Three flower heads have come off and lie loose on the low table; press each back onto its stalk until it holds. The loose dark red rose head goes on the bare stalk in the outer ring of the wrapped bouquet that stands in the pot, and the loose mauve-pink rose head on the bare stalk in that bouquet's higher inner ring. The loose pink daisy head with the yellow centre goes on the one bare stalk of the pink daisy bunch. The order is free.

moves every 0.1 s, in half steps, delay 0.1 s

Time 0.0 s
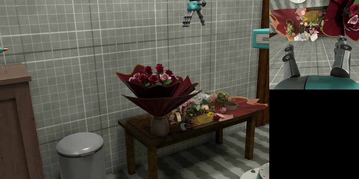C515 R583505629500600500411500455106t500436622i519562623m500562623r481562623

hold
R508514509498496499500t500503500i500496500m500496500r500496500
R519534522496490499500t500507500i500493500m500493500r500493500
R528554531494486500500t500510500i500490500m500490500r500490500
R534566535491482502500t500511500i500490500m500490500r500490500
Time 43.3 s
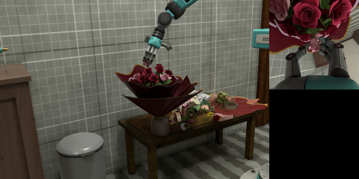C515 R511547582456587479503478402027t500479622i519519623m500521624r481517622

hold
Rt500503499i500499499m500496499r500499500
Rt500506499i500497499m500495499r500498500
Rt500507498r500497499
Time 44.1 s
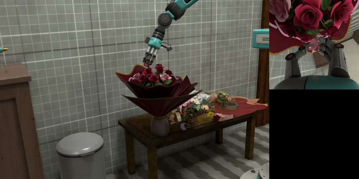C515 R511548582456587479503478402026t500480621i519518623m500521624r481517622

R503516503t500504499
R501514502i500499500m500496499
R499510502t500503499
R500508500m500497499r500500501
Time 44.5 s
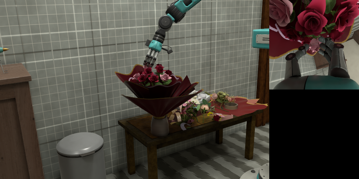C515 R512552583456587479503478402026t500480622i519518623m500521624r481517623

R500506500t500502499
R500508500t500502500
R500508500i500499500r500500499
R500506500t500502500i500500501
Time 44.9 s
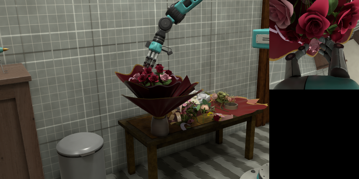C515 R512554583456587479503478402027t500479621i519518623m500521623r481517623

R500506500
R501508498t500502500m500498500r500501500
Rt500501500
hold
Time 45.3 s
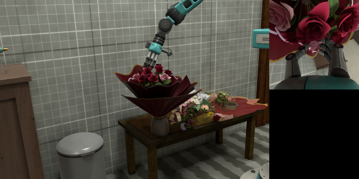C515 R511555583456587479503478402027t500479622i519518624m500521623r481517622

hold
R500504500i500500499
R500506500
Rr500501501
R502506501500500500500
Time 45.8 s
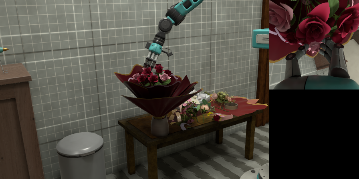C515 R511555583456587479503478402028t500479622i519519623m500522624r481518622

Rt500502499i500499500m500496499
R501506498r500499500
R501506498
Rt500503499r500497499
Rt500505499i500498500m500496499
